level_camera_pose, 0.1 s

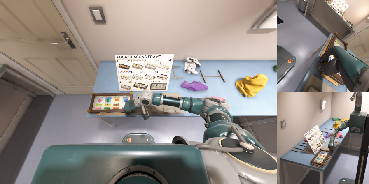R -54 665 188, 1 100 -2, -99 0 -10, 5, tips 16 40 121, 23 56 124, 9 65 126, -10 41 58, -21 40 52. Base. Head 0 62. Camera 1497, 0 88 47, 100 0 0
R486666297501600498401500490005t500500500i500500500m500500500r500500500l500500500 B500500500 E500500

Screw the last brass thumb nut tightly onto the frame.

R486666299500600501404500529017t499489503i501507502m498496499r500499506l500499505
